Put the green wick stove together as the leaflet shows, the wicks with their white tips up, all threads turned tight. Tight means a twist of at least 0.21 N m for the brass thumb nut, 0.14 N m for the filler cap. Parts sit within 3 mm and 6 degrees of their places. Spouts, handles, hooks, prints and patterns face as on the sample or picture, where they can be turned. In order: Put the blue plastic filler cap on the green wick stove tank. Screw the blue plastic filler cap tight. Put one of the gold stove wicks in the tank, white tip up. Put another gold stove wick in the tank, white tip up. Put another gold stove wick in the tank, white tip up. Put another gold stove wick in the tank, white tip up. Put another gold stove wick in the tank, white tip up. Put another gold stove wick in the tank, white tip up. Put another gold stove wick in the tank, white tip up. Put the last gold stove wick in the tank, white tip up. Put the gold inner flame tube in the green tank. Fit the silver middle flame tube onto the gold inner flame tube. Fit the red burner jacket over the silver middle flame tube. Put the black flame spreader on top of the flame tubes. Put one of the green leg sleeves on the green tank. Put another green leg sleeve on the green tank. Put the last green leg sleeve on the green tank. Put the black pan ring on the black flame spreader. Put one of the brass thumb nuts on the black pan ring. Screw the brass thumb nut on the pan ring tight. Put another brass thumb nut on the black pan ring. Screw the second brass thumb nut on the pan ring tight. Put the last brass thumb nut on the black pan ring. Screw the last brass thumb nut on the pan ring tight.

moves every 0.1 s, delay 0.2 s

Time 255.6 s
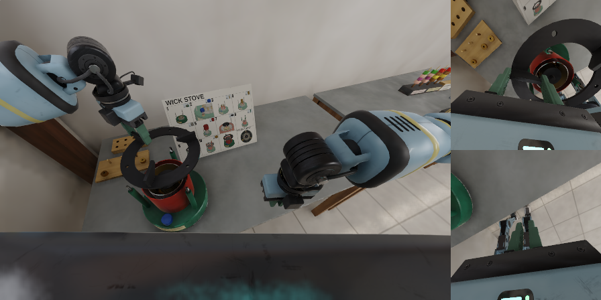C549 R534607291499600501600501505012e612542292 L434583334499600501585501447060e375542285

L499507478499502499500
L500510480
L500513486499501499500
L500512493
L500507498
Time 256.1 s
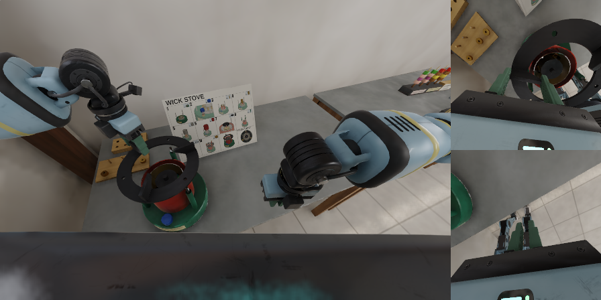C549 R534607291499600501600501505012e612542292 L434587326499600501584501446060e372543281

L500502500
hold
hold
hold
hold
L501499500
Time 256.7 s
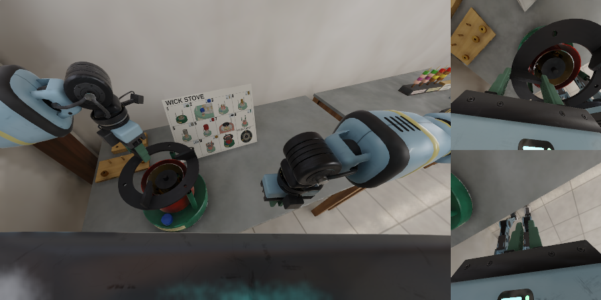C549 R534607291499600501600501505012e612542292 L434591324499600501583501445060e371545280

L501501500
L500504499
L500505499
L500504500
L500505500
L500505500
L500504499
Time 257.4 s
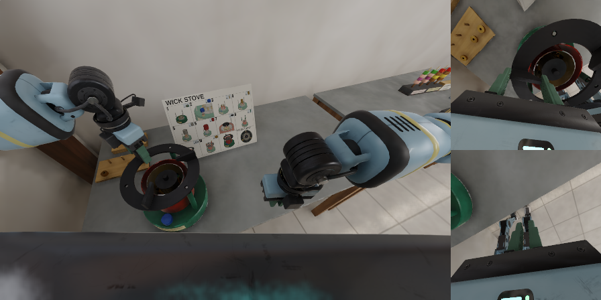C549 R534607291499600501600501505012e612542292 L434593324500600501584501445060e371546280

L500504500
L500505500
L500505500
L500504500
L500504499
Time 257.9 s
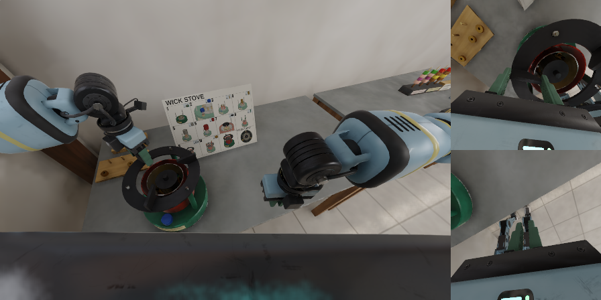C549 R534607291499600501600501505012e612542292 L434596324500600501584501445060e371547280

L500505499
L500505499
L500506500
L500499500
hold
